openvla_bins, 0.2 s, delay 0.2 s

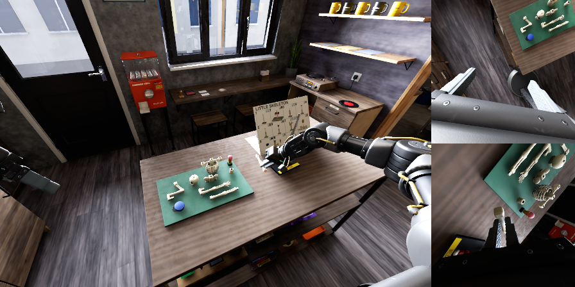R 230 104 807, -45 47 76, -87 -42 -26, 11. L -394 80 360, 7 59 81, 97 16 -20, 110. Base. Camera 731, 0 -78 -63

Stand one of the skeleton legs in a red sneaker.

136 122 131 119 147 167 0 128 128 128 128 128 128 255 128 128 128
